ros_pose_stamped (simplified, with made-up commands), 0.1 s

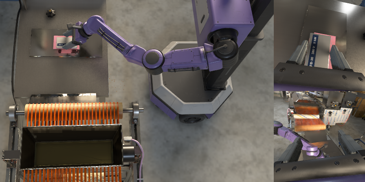R 541 -154 1040, 36 91 -18, 90 -29 33, 94. L 730 8 636, 69 -1 -72, -2 -100 0, 60. Camera 585 917 2195, -11 -38 -92, -99 6 9
right_pose: {position: {x: 0.5413, y: -0.1537, z: 1.0396}, orientation: {x: -0.553, y: -0.531, z: -0.584, w: 0.266}}
right_gripper: {position: 0.0940}
left_pose: {position: {x: 0.7301, y: 0.0083, z: 0.6362}, orientation: {x: 0.927, y: -0.008, z: 0.375, w: 0.002}}
left_gripper: {position: 0.0596}

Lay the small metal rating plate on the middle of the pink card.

right_pose: {position: {x: 0.5411, y: -0.1539, z: 1.0396}, orientation: {x: -0.553, y: -0.531, z: -0.584, w: 0.266}}
left_pose: {position: {x: 0.7337, y: -0.0077, z: 0.6190}, orientation: {x: 0.926, y: -0.008, z: 0.377, w: 0.003}}
left_gripper: {position: 0.0566}
